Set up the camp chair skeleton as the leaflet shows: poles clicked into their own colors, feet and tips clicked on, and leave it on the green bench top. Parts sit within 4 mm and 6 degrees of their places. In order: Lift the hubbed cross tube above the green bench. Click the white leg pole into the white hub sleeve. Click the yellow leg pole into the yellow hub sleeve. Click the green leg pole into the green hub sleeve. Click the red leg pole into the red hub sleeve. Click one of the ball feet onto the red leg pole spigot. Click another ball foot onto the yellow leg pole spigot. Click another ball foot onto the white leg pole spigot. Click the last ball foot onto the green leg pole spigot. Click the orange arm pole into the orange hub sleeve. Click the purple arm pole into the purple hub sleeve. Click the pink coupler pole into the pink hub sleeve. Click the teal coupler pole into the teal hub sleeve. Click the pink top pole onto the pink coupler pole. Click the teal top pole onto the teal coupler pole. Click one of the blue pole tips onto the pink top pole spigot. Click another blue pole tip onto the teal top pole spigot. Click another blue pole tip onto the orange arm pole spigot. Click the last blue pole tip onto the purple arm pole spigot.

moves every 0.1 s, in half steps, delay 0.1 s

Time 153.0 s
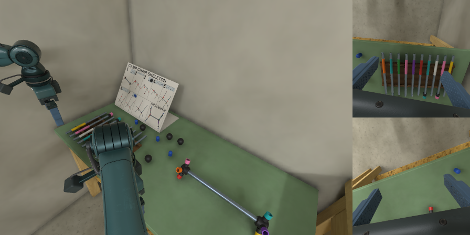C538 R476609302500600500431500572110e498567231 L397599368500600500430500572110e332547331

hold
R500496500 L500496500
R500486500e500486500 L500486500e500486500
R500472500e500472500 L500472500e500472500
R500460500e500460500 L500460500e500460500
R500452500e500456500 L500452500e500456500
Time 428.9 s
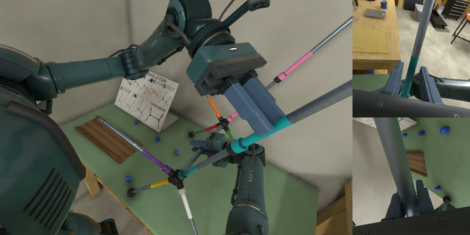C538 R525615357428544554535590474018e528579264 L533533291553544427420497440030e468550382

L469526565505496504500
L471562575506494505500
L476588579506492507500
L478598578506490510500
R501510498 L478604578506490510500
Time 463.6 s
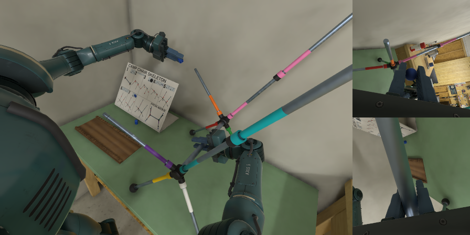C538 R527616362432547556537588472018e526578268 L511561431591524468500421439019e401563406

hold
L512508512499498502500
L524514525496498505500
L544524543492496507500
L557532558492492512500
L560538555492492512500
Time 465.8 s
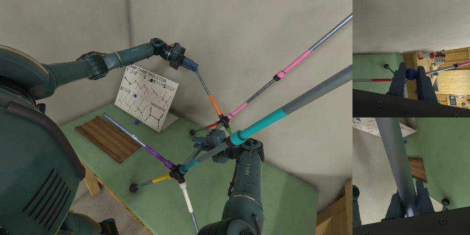C538 R527616362432547557537588472018e526578268 L530574440591533474516416448019e426565405

L514522485484488525500
L511520485483486527500
L511520485486488524500
L511518485490494517500
L511518485493498510500
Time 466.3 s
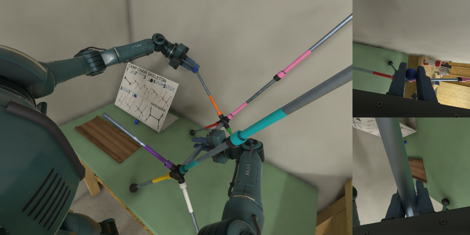C538 R527616362432547557537588472018e526578268 L530575440587546481536415461019e424561406

L511518485497502507500
hold
hold
L509514491
L507510494
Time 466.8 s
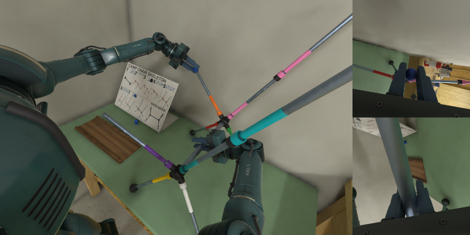C538 R527616362432547557537588472018e526578268 L530575440586547481538416462019e424560406

L503508499499502502500
L501504503499502502516
L501504503
hold
hold
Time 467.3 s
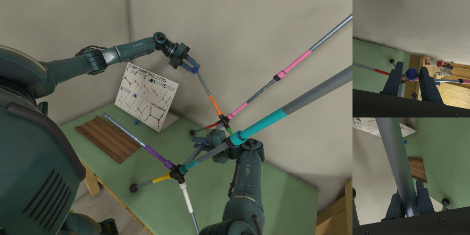C538 R527616362432547557537588472018e526578268 L530575440585548480538416462035e425560406

L500500504
L493496506
L480490508500498500507
L463488509502498496500
L450492512506498492500
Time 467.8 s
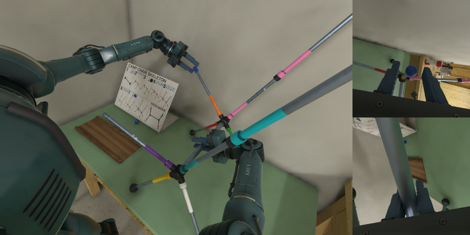C538 R527616362432547557537588472018e526578268 L526573441586547481538416462042e420560407

L446516507512496484500
L449542500520494476500
L451560497524490474500e395522488
L453566497524486474500e407508487
L454572498523484480500e424510484
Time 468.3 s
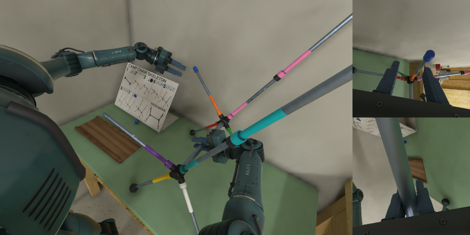C538 R527616362432547557537588472018e526578268 L512583441595531494524417449042e395564405

R499520497 L455576501519480489500
R499516497 L455574501516476494500
R500512500498502499500 L451576501515474501500
R501504503498504499500 L442584501514472509500
R504496506498506499500 L436592500514470518500
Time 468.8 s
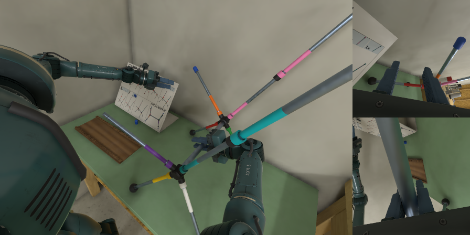C538 R527616362432547557537588472018e527578267 L500600441595526517531424443042e383567401

R506490512500508500500 L427600501513466528500e461494484
R508484515501510498500 L419604499511464536500e471482491
R508482515501510498500 L410608495508466544500
R509484513502510496500 L406602493507468550500
R509492513501510498500 L405596490505472555500
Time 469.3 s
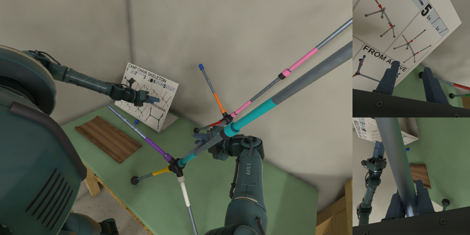C538 R529613366438547563535588469018e528578265 L477629440570552549571449452042e375562398

R509500513501510498500 L405590486502476561500
R506508512500508500500 L400590481498478565500
R503512508499506497500 L405582481497480563500
R503514504 L425562485497486549500
R502512501 L452540488498490532500
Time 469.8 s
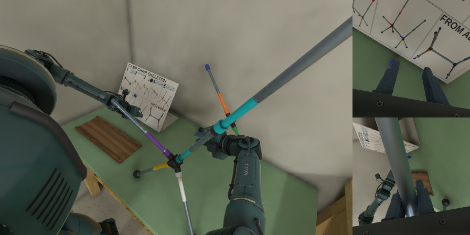C538 R531615368443547567533588466018e527579266 L453650436525577558594494467042e376566398

R501510498 L478520494499494515500
R500510500
R500512500 L500502500
hold
hold
hold
